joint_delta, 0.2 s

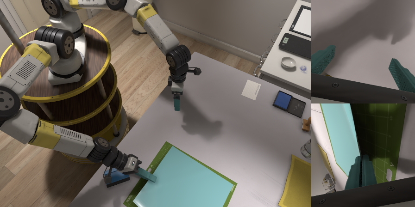R joints -67 -66 -130 111 -26 -20 -139, 386 -703 777, 72 -41 -57, -50 28 -82, 2. L joints -36 74 30 50 139 -66 43, 579 -376 854, 8 -4 -100, -37 -93 1, 110. Camera 351 -961 1699, 11 56 -82, 98 -20 -1

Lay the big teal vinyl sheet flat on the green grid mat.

R501498500496498502500498 L500500500499500499500500
